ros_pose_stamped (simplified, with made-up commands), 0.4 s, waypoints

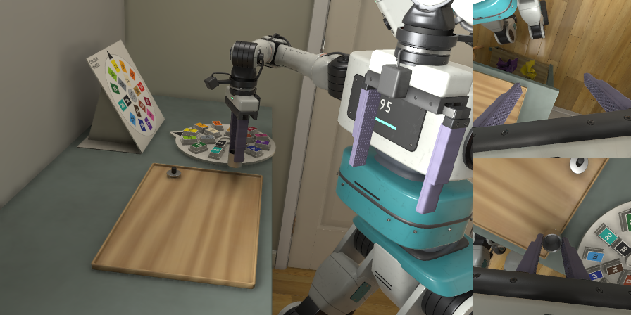R 293 -325 77, 0 0 -100, -13 -99 0, 37. L 320 223 285, 0 0 -100, 0 100 0, 128. Base. Camera 760 633 551, -40 -82 -41, -91 40 8
right_pose: {position: {x: 0.2932, y: -0.3254, z: 0.0768}, orientation: {x: -0.998, y: 0.064, z: -0.002, w: 0.001}}
right_gripper: {position: 0.0371}
left_pose: {position: {x: 0.3197, y: 0.2226, z: 0.2849}, orientation: {x: 0.000, y: -1.000, z: 0.001, w: 0.000}}
left_gripper: {position: 0.1280}
base: {forward: 0.0000, left: 0.0000, turn_left: 0.000}

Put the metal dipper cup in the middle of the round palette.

right_pose: {position: {x: 0.2453, y: -0.4766, z: 0.0887}, orientation: {x: -0.998, y: 0.065, z: 0.000, w: 0.000}}
right_gripper: {position: 0.0339}
left_pose: {position: {x: 0.3196, y: 0.2222, z: 0.2854}, orientation: {x: 0.000, y: -1.000, z: 0.001, w: 0.000}}
base: {forward: -0.0001, left: 0.0000, turn_left: 0.000}
